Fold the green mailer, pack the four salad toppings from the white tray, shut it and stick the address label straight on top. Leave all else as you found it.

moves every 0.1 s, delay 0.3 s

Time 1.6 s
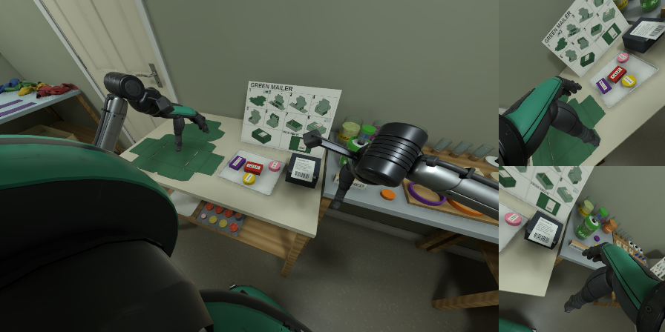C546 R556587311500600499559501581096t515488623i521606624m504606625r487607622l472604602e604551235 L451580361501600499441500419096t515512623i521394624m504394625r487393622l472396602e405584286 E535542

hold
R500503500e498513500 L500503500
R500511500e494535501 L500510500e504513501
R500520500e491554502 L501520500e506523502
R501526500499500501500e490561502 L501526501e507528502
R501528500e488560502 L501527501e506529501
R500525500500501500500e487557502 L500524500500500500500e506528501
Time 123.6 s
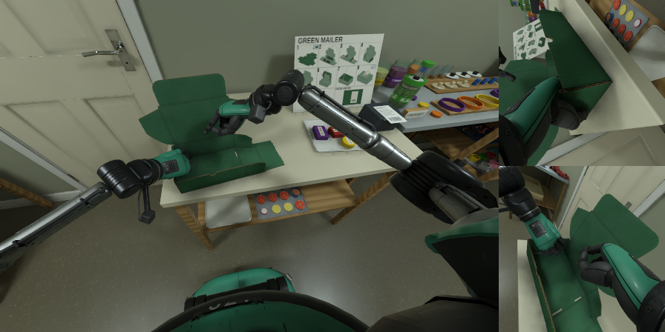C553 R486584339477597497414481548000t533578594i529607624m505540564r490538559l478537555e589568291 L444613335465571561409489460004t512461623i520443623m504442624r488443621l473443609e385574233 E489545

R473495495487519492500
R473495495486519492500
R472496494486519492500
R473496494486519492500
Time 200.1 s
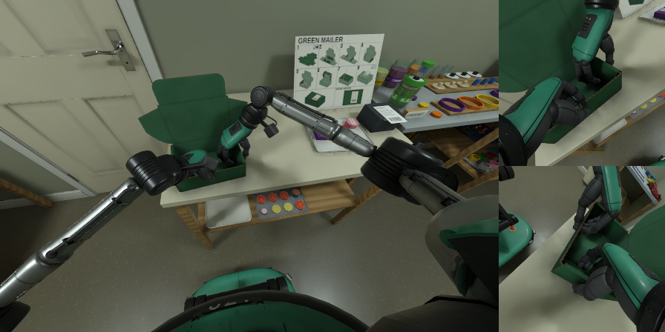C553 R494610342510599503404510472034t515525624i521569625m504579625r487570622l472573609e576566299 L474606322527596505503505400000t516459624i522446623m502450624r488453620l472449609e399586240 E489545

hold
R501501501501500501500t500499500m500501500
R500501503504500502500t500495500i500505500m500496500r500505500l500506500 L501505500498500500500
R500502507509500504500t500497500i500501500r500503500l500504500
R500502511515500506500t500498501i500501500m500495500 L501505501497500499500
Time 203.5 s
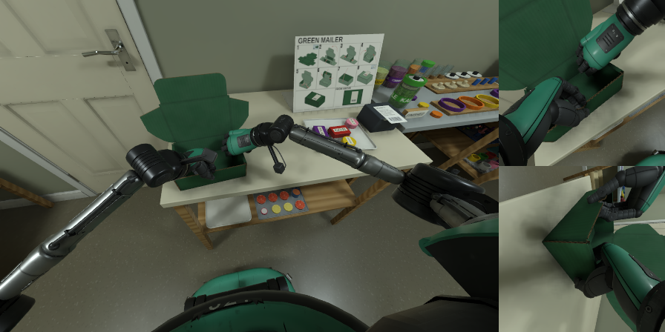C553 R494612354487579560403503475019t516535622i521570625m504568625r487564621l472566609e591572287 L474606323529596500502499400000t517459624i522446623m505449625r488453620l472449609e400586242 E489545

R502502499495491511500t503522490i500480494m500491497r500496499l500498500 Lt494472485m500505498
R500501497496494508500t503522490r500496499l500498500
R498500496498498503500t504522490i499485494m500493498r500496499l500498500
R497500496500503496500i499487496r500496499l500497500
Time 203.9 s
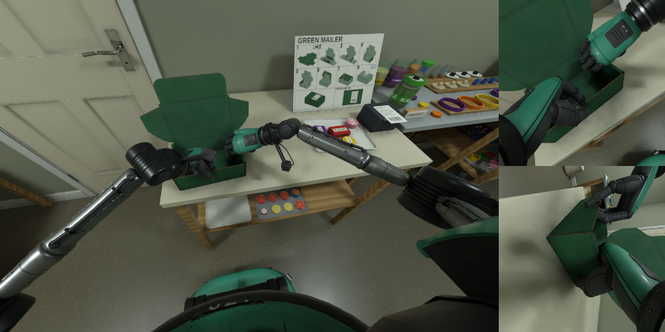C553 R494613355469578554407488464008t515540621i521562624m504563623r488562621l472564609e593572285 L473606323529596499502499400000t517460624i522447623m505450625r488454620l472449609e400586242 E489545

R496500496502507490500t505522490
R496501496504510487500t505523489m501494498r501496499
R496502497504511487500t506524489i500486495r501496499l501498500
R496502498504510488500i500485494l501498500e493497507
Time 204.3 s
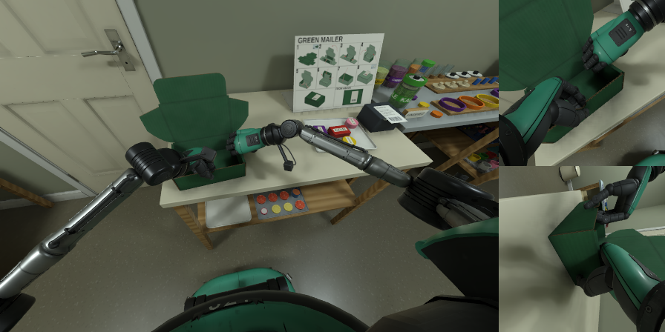C553 R495613354471579555407489466004t514541621i521559624m504560623r487561621l472562609e593572285 L473606323529596499502499400000t516460624i521447623m504450625r488454620l472449609e400586242 E489545

R497502498503508490500t506525488
R498502499502506493500m500494499l500498500
Rm500495499
Lt494472486r501503498
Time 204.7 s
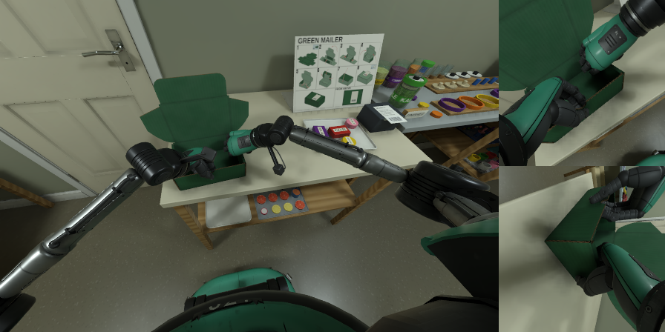C553 R494613354493578562403508479004t515540622i522559624m505559623r488559621l473560609e591570288 L473606323529596500502499400000t516460624i521447623m504450625r488454620l472449609e400586242 E489545

hold
hold
R499502499499502498500t505523489i498488495
R499502499500503497500t505518492i498491497m500497499r500498500
R498503499501504495500t505515495i499493498m500498500r500499500
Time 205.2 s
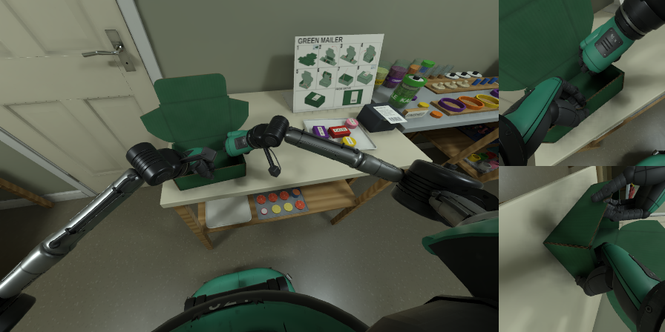C553 R494613354498577563402512483004t515540622i522559624m504559624r488559621l473558609e590570289 L473606323529596500502499400000t516460624i521447623m504450625r489454619l472449609e400586242 E489545

R497502500501505495500t504510497i500495499m500499500
R498501500t501504499i500498500
R499501500499500501500t500501499i500501500m500501500r500501500l500501500
R501500499497496505500t500500499r500502500l500502500
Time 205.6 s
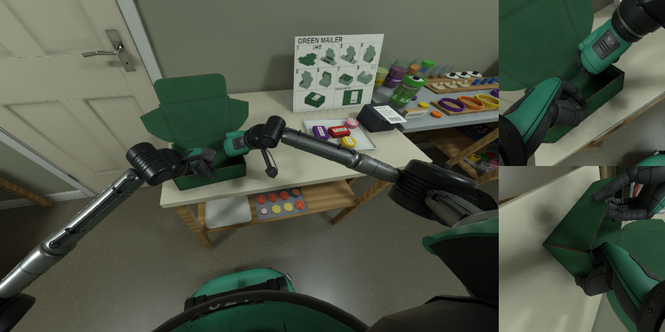C553 R494613354504576564402516487005t515538623i521559624m504559624r488559621l473558609e588571289 L473607323529596500502499400000t516460624i521447623m504450625r489454619l472449609e400586242 E489545

R502498498497493509500t500500499i500502500m500502500r500503500l500503500
R504493493497493510500t501499500i500503500m500503500r500503500l500503500
R505487488497495509500t501500500m500502500
R507482483498497508500i500501500m500500499
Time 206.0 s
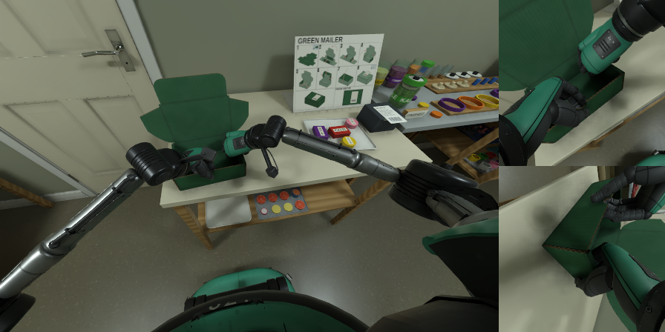C553 R494613353497578562402510482010t514536623i521560625m504560624r488561621l473560609e590570288 L473606323529596500502499400000t516460624i521447623m504450625r489454619l472449609e400586242 E489545

R507480480498498507500t500499501i500499501m500500501r500498501l500497500
R507483481498499505500t500501502i500498501m500498502r500496501l500495500
R505487486499500504500t500501501i500496500l500495500
R503492492t500504500i500494500m500496500r500494500l500495500
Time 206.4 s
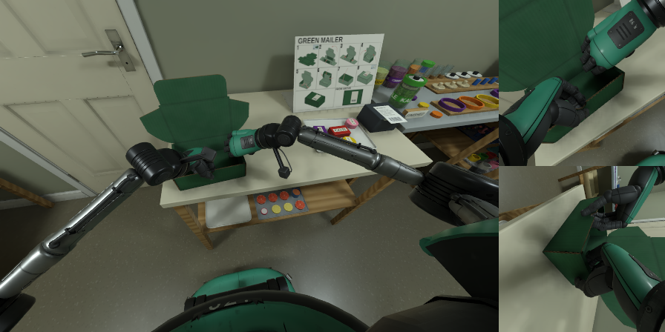C553 R496607347485578560403499477012t515535623i521562625m504562624r488563621l473562609e596568285 L473606323529596500502499400000t516460624i521447623m504450625r489454619l472449609e400586242 E489545

Rt500505500i500495500m500494500r500494500l500496500
Ri500500499r500494499
R500500500t501503499i500497499m500499499l501500500
Rt501507497i500495498m500499498l500501500
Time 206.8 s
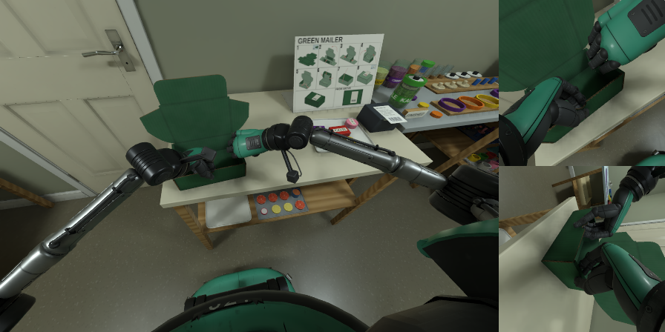C553 R497602342481578559403494477007t515536625i521558626m504559626r488556622l472555609e602566281 L473607323529596500502499400000t516460624i521447623m504450625r489453619l472449609e400586242 E489545

Rt501511495i500493498m500498497
Rt501511496m500497498
Rt501511496i499493498m500496499
hold
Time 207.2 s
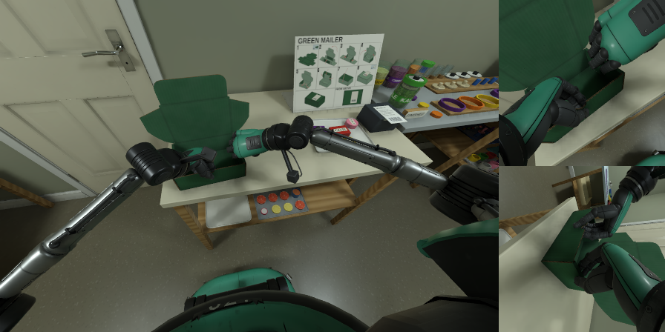C553 R497602342481578559403494477006t515538624i521558626m504559625r488552621l472555609e602565281 L473606323529596500502499400000t516460624i521447623m504450625r489453619l472449609e400586242 E489545

hold
R499502500t501510497
R500504501m500497499
R500507501t501509497i500494498
R500511501499500500500t502509497i500495498m500498499
R500514502
R500515503
R501517503
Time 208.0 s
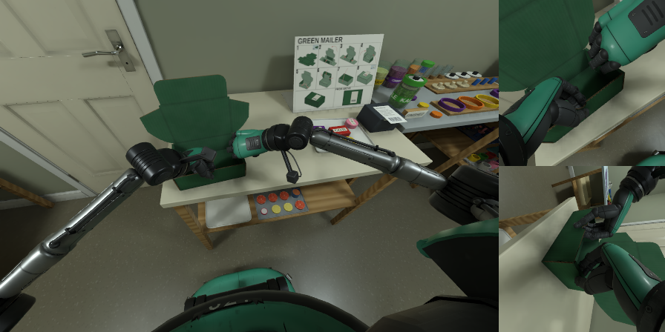C553 R497603342481578560403494476005t514537624i521557625m504558625r488552621l472555609e602566281 L473607324529596500502499400000t516460624i522446623m504450625r489453619l472449609e400586242 E489545

R501517503r500500501
hold
R502516503
hold
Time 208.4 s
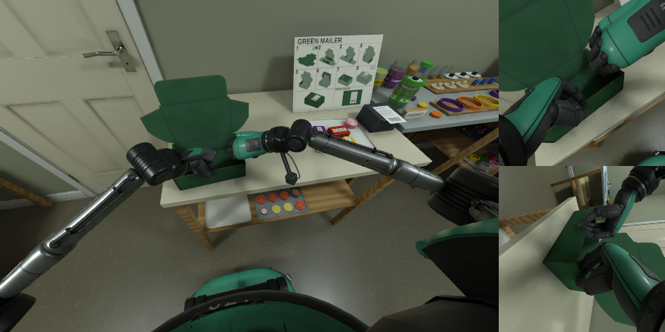C553 R497604343479577560403493476006t513537624i521556625m504558625r488552620l472555609e602567282 L473607324529596500503499400000t516459624i522446623m504449625r489453620l472449609e400586243 E489545

hold
R502513502t503512496i500494498m500497499
R502511501t503513496
R501508501t501504499i500498500m500499500r500500501
R501505500497501499500t500499500i500501500m500501500r500501500 L499503501
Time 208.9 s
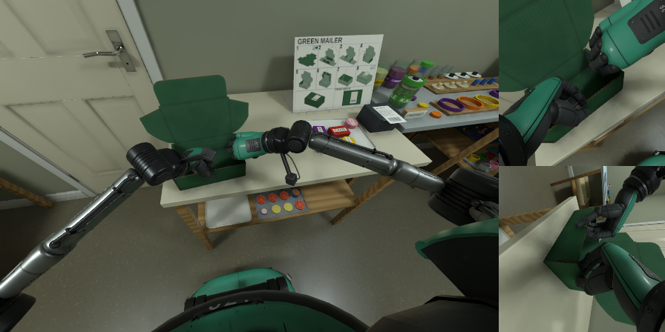C553 R497604343479576561403493476006t513537624i521556625m504558625r487552620l472555609e602567281 L473607324529596500503499400000t516459624i521446623m504449625r489453620l472449609e400586243 E489545

R501502500t500498500i500501500m500501500l500502500 L499502501
R501499500497501499500t500498500i500502500m500502500r500502500l500503500 L500501501t497479491i499512494m500503499r500503498
R501494500496501498500t500497500i500502500m500503500r500503500l500504500 L500499501t498492498i499504499m500501500r500501499
R501489499495500497500t501494500i500506499m500506499r500505500l500507500 L500498500t500501500i500499500m500499500r500499500
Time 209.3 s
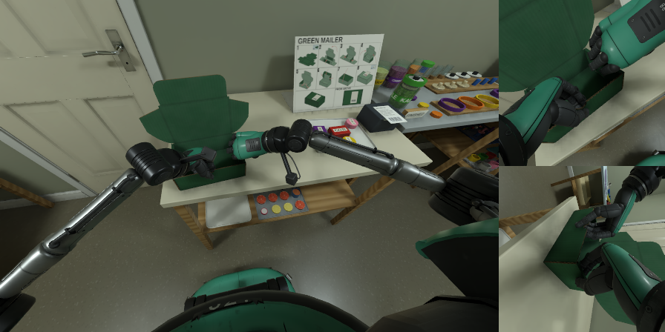C553 R497604342480577560403493477008t512536624i521558625m504559625r487553620l472555609e602566281 L473606323529596500502499400000t516460624i521446623m504449625r489453619l472449609e400586242 E489545

R502482499492499496500t502489501i500511500m500510500r500511500l500514500 Li500499500m500499500r500498500l500498500
R505478498488499494500t502491500m500508500r501510501 Lt500501499i500498499m500498499r500498500l500497500
R511476499485502494500r500511501l501509500 L500498500t499502500i500498500m500497500r500497500l500496500
R519477501485506496500t501498500r500507501l500504500 L500495500t499506500i500493501m500493500r500492501l500494500
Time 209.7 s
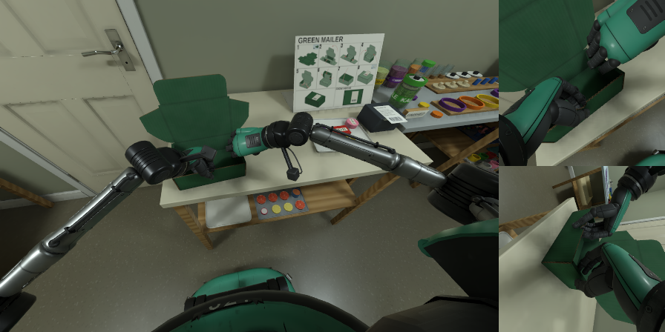C553 R498601341483582555403495477017t513531624i521562625m504564625r487557620l472561609e602565282 L473606323529596499503498400000t517462624i521445623m504448625r489452619l472449609e400586242 E489545

R529481504486511499500 L500489500t499511500i500487502m500488500r500486501l500488500
R537485506487514501500r500502500 L500483500m500488500r500489501
R541488508489517503500 L499476500t499506500i500494501r499489501l500491501
R543489509490518504500 L495471499i500500501r499494501l500495500
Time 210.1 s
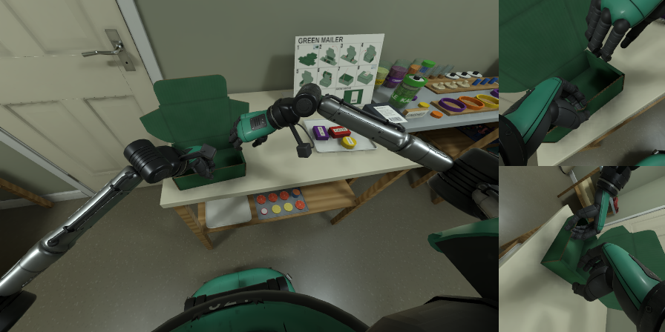C553 R504591340490592538401496483032t514523624i521570625m504570625r487569621l472573609e601560286 L473604323529596499502498400009t516466624i522440624m504443625r489446620l472443609e400586243 E489545

R543490508490519504500e524480479 L486472497501500501500t500506500i500495500m500494500r499490501l500491500
R543490508489519503500e521479480 L475475494502500502500t500511500i500489500m500489500r500488501l500487500
R543490508489519503500 L461480490503500502500t500516500i499484500m500484500r500485500l500484500
R543489509490518504500 L449483487503501503500t500518500i499483500m500483500r500483500l500484499
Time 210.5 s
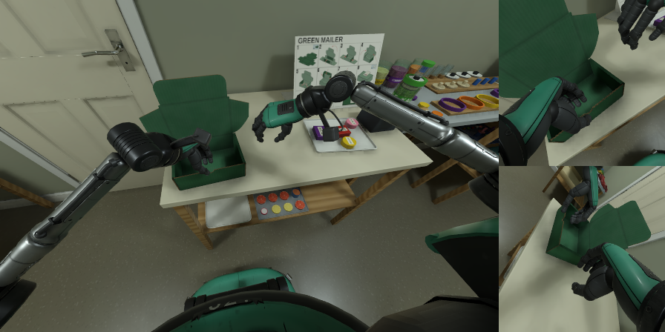C553 R523586343493597523401490512032t515523624i521570625m504570625r487571621l472573609e612552277 L470593323528596500502499400028t515474624i522431626m504432625r488432621l472430609e398582246 E489545

R542490508490518504500 L441487484503501503500t500518500i500483500m500482500r500484500l500485497
R540491507490517503500 L439488484504501503500t500518500i500483500m500483500r500482500l500486496
R532493506493513502500 L446491486504500503500t500518499i500483498m500482500r500485500l500487494
R522495504495509501500 L455492488503500503500t500517496i500484494m500483497r500483497l501489494
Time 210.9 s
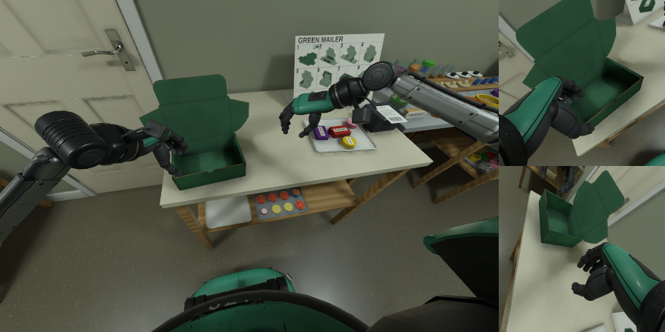C553 R541581346491599510409488540032t515523624i521570625m504570625r487571621l472573609e619544268 L451585318525597505502504400069t515494624i521410626m504411625r488412622l472409608e385573233 E489545

R517496503496507501500 L460492490502501503500t500516493i500485492m500483493r500483494l500487492e488467464
R512497503497505501500 L460491491503501503500t501516491i500480487m500483489r500483491l500486490e503500468
R508499502498503500500 L457491490503501503500t501518488i500485489m500486490r500484490l498485487e515529471
R504500501499502500500 L453493489503500503500t498514490i500487490m500487490r500485489l497486486e518533474
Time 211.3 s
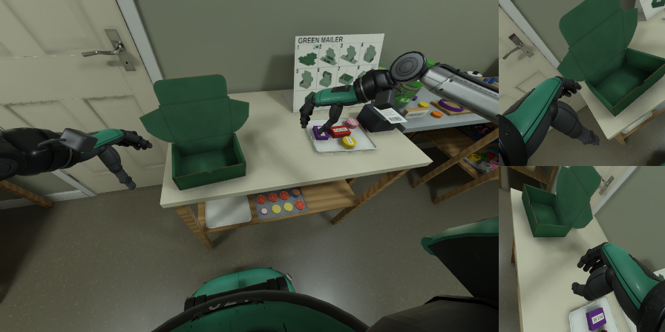C553 R552579347489599503417489555032t515523624i521570625m504570625r487571621l472573609e621540264 L430582313521597510500510400096t515516621i521389621m504389622r488390619l472393601e375556214 E489545

R502499500 L452492489503500504500t499508493m500491493r500490492e516524478
L457493489503500504500t499504496r500494495l499496495
L468494492t501502497l500498498
L480497495r500499499
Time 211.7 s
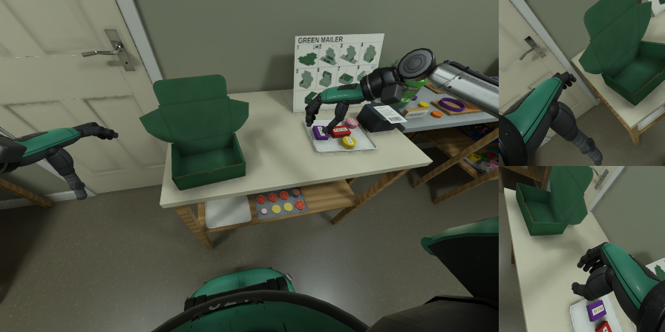C553 R554578348489599502419490558032t515523624i521570625m504570625r487571621l472573609e622539263 L414579310517598514499514401096t515534610i521372609m504374611r487373608l470378587e380565205 E489545

L490499498500500501500
hold
hold
hold
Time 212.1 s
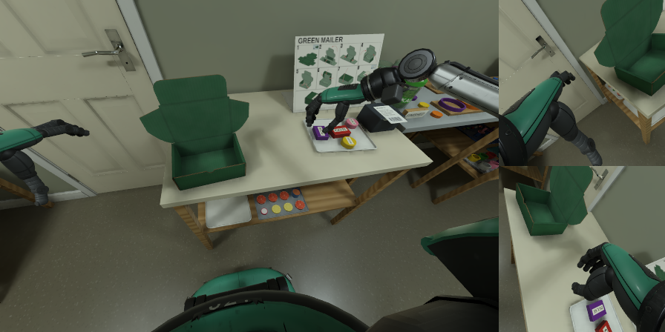C553 R554578348489599502419490558032t515523624i521570625m504570625r487571621l472573609e622539263 L402577307515598516498517401096t515536606i521370607m504370608r487369605l469375584e384570200 E489545

Ri500501500
Rt500495501i500507502m501503501r500498499
Rt500483502i501518502m501514502r501484491l502492498
Rt500472500i502529499m502526501r502472473l506473485
Rt501472498i502527497m502529500r502473454l507467466
Rt501480497m502522498r502486459l504477457
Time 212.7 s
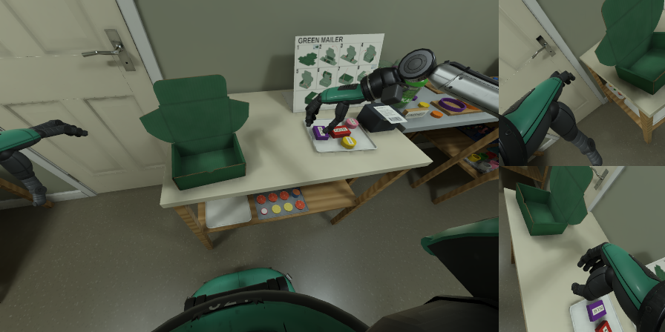C553 R554578348489599502419490558044t515517626i521578627m504575626r488566619l473571609e622539263 L401577307514598516498517401096t516536606i521370607m504370608r487369605l469375583e384570200 E489545

Rr501498474
Rt500496499l500500484
hold
Rr500500498l500501497
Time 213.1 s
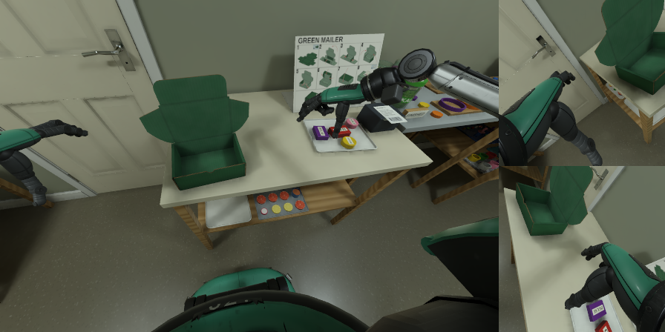C553 R554578348489599502419490558096t515490624i523605624m506604626r490539573l479538570e622539263 L401577307514598516498517401096t516536606i521370607m504370608r487369605l469375583e384570200 E489545

Rr500500499 B499496506
B498487518
B496475533
B495465547
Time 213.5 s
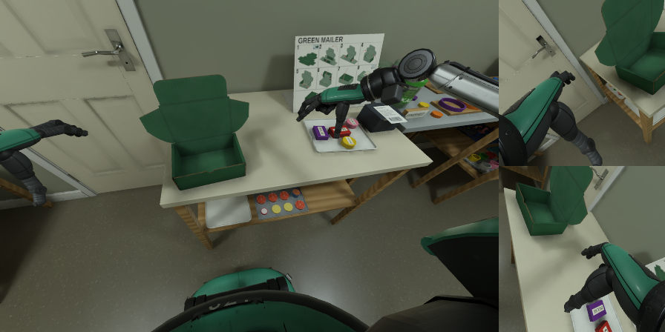C553 R554578348489599502419490558096t515488623i523606624m507606625r490540566l479539560e622539263 L401577307514598516498517401096t516536606i521370607m504370608r487369605l469375583e384570200 E489545

B494457557
B493453563
B493453564
B494457560
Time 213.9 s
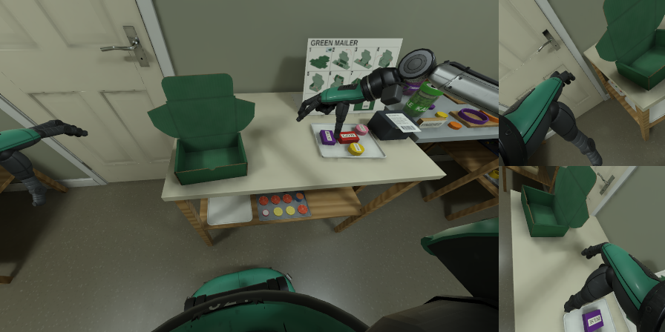C553 R554578348489599502419490558096t515488623i523606624m507606625r490540566l478539560e621539260 L401577307514598516498517401096t516536606i521370607m504370608r487369605l469375583e382570202 E489545

B495463551
B496472538
B498483523
hold
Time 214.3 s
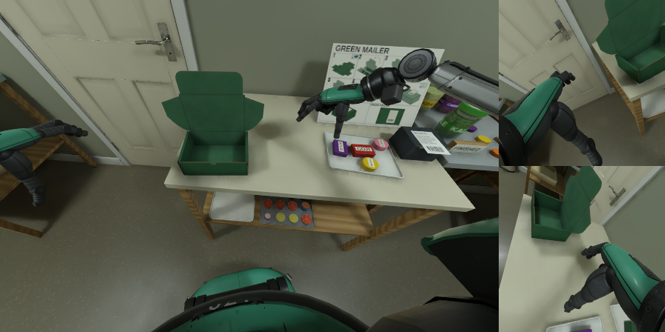C553 R554578348489599502419489558096t515488623i523606624m507606625r490540566l478539560e620539261 L401577307514598516498517401096t516536606i521370607m504370608r487369605l469375583e381570202 E489545

hold
hold
hold
hold
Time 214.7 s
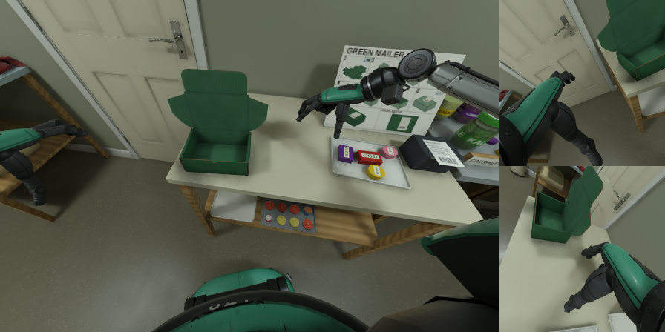C553 R554578348488599502419489558096t515488623i523606624m507606625r490540566l478539560e621539263 L401577307514598516498517401096t516536606i521370607m504370608r487369605l469375583e383570199 E489545

hold
hold
hold
E499500
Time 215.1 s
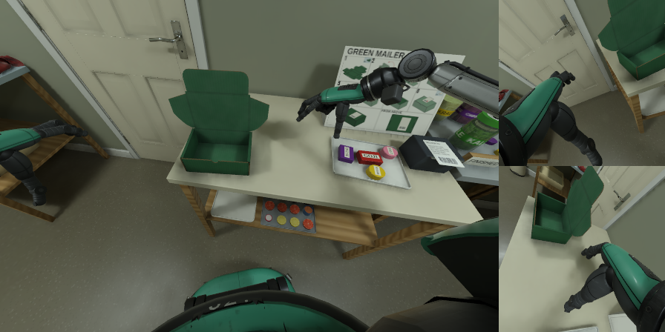C553 R554578348489599502419489558096t515488623i523606624m507606625r490540566l478539560e622539263 L401577307514598516498517401096t516536606i521370607m504370608r487369605l469375583e384570200 E489545

E486498
E461494
E436491
E426489
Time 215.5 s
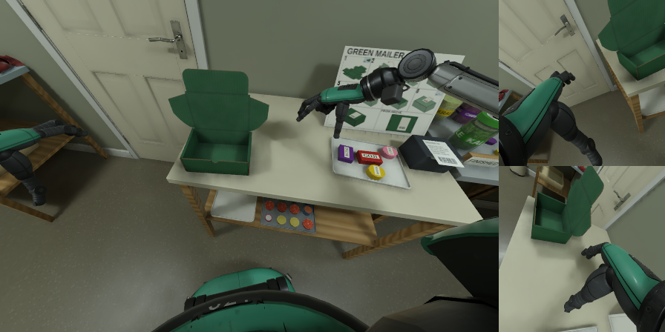C553 R554578348489599502419490557096t515488623i523606624m507606625r490540566l478539560e622539263 L401577306514598516499517401096t516536606i521370607m504370608r487369605l469375583e384570199 E489545

E440491
hold
hold
hold
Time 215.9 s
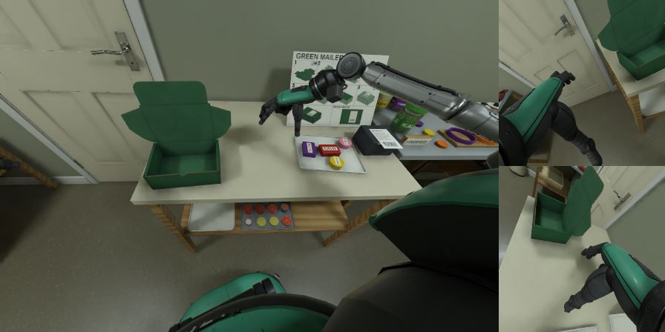C550 R524579357489599499407490536096t515488623i523606624m507606625r490540566l478539560e610540291 L385578281510598519522517404096t516536606i521370607m504370608r487369605l469375583e394571173 E475543

hold
hold
hold
hold
R502500501500503500500
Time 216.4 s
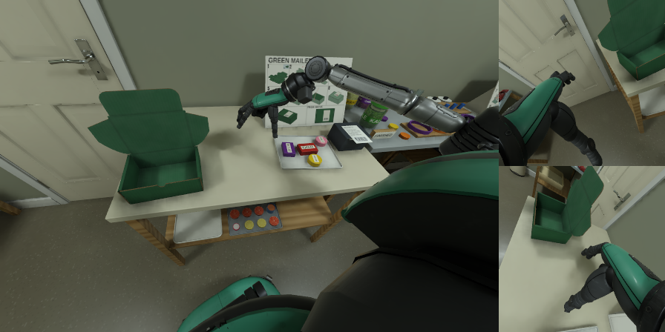C549 R513580359489599498405490528096t515488623i523606624m507606625r490540566l478539560e605540300 L381578271508598520530517406096t516536606i521370607m504370608r487369605l469375583e400571164 E470542

R504501502500506500500
R508503503500510499500
R511504505500515499500t500502501i500498501m500498500
R513505506500520498500t500505501i500496501l500500499
R515505507499523498500t500502500i500498500
R516505508499524498500
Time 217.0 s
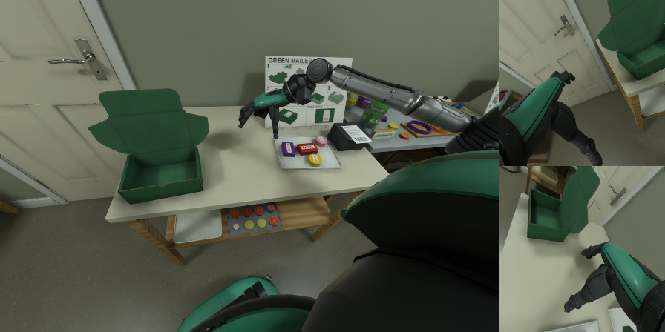C549 R516581360489599499408490539096t515488623i523605624m507606625r490540566l478539560e607537298 L381578271508598520530517406096t516536606i521370607m504370608r487369605l469375583e400571164 E470542

R516505509500525498500t499500500i501502499m500497500l501500500
R516506508500525498500
R516506508499526498500t500501501
R516506508499526498500
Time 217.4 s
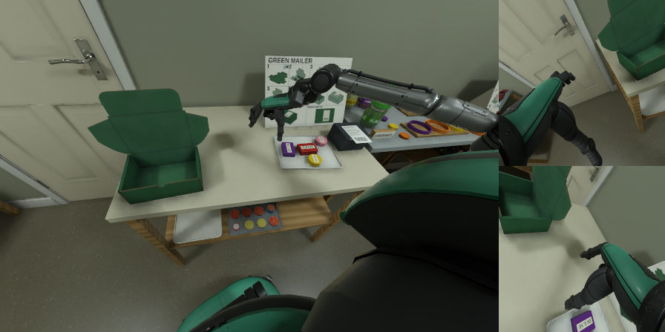C549 R521583362491600501423493563096t515491624i523599626m507604625r490540566l478539559e609534295 L381578271508598520530517406096t516536606i521370607m504370608r487369605l469375583e400571164 E470542

R515505508500525498500t500503500m500498500
R516506508500525498500t500504501i500506498
R516506508499525498500t500512503i500501500m500494501r500500498l500500499
R516508509499523498500t500499500i500502499m500499500r499500500l500500501
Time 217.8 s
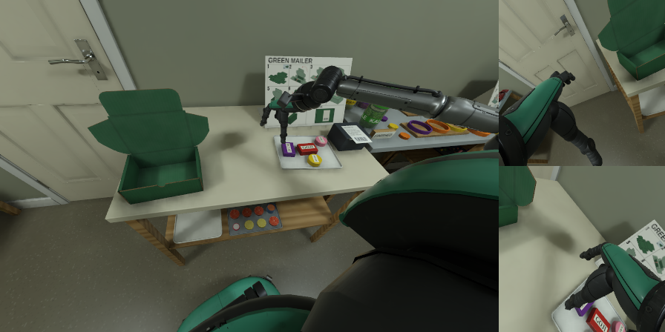C549 R528585366495600502451496587093t515491624i524597627m507602625r490540566l479539559e610532293 L381578271508598520530517406096t516536606i521370607m504370608r487369605l469375583e400571164 E470542

R518510510500520498500t500505500i500503499m500497500r500500499l500500499
R522517510500515498500t500495498i500504498m500501499r500500501l500500501
R525523512500511499500t500498499i500503499m500501500
R526526512500506499500
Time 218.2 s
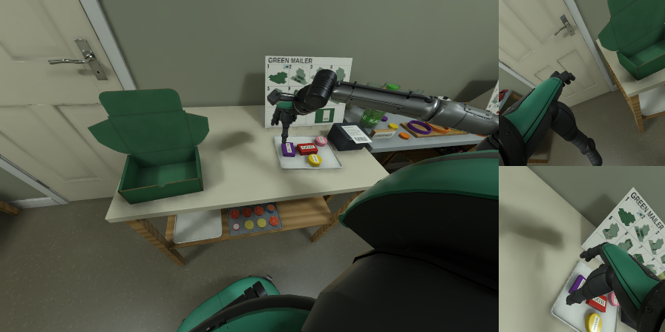C549 R535588369498600502484498599084t515499626i523598627m506597626r490540565l479539559e609534294 L381578271508598520530517406096t516536606i521370607m504370608r487369605l469375583e400571164 E470542

R524526511
R518520509i501503498
R512514506500500500500i501503498
R506506503t500504500i500506498m500498500
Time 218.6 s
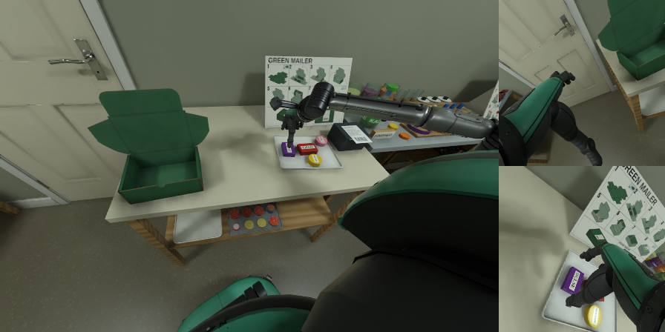C549 R545597374500600502501498600087t515496625i523596627m506599625r490540566l479539560e609534294 L381578271508598520530517406096t516536606i521370607m504370608r487369605l469375583e400571164 E470542

R502502500t500514502i500502500m500493500r500500498l500500498
Rt500499500i500504498m499500500r500501500l501500500
Rm500502500r500500501l501500500
R500500500t500493499r500500501l500500501
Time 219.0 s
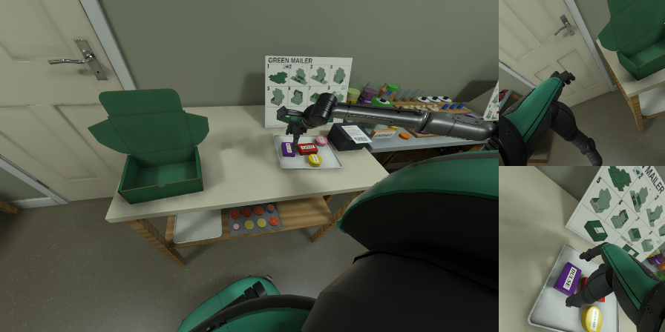C549 R551603377500600502501498600084t515498625i523596627m506598625r490540566l479539560e610534294 L381578271508598520530517406096t516536606i521370607m504370608r487369605l469375583e400571164 E470542

R499504500t500496499i500501499
R498510500
R498517500
R498521500500499500500
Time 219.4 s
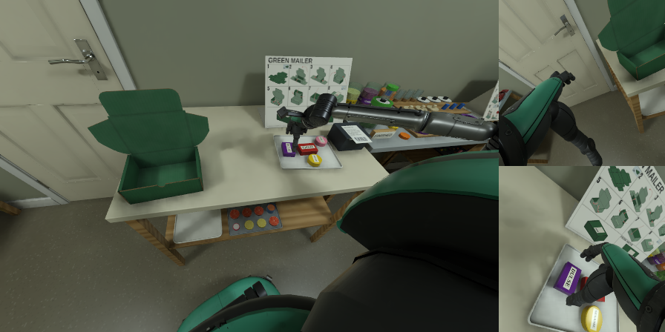C549 R551603376500600502501498600087t515497625i523599626m506598625r490540566l479539559e610534294 L381578271508598520530517406096t516536606i521370607m504370608r487369605l469375583e400571164 E470542

R498521500
R499517500t500503500i500496500m500497500
R500511499t500505500i500494500m500495500
R500506499t500505500i500494500
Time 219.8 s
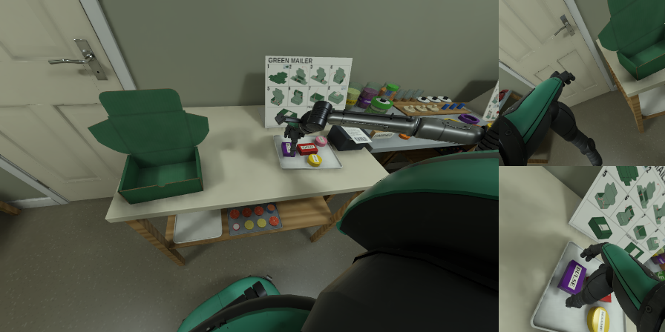C549 R550610377500600502500498600089t515495624i523599625m506598625r490540566l479539560e609537295 L381578271508598520530517406096t516536606i521370607m504370608r487369605l469375583e400571164 E470542

R500503500t500505500i500494500m500495500
Rt500505500i500494500m500495500
Rt500505500i500494500m500495500
R500499500t500505500i500494500m500495500
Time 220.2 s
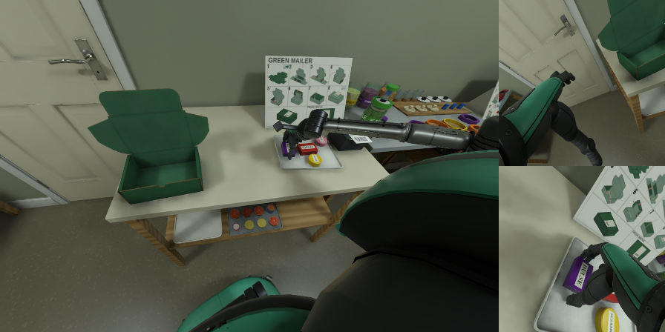C549 R550615377500600502500498600079t515499624i523593625m506594625r490540566l479539560e608539296 L381578271508598520530517406096t516536606i521370607m504370608r487369605l469375583e400571164 E470542

Rt500505500i500494500m500495500
Rt500499500i500499500m500495500
Rt500502500i500499500m500499500
Rt500508500i500497500m500499499r500500499l500500499
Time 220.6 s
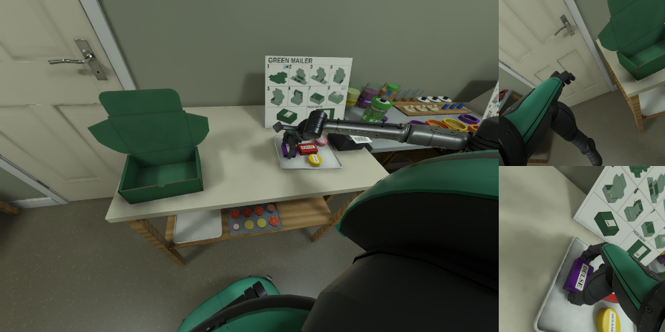C549 R550616377500600502500498600068t515504624i523587625m506588625r490540566l479539560e608539296 L381578271508598520530517406096t516536606i521370607m504370608r487369605l469375583e400571164 E470542

Rt501513500i500495500m500497499r500500497l501500497
Rt501514500i500494500m500495499
Ri500492500m500494500r500500497l501501497
Rm500493500r500500497l501500497
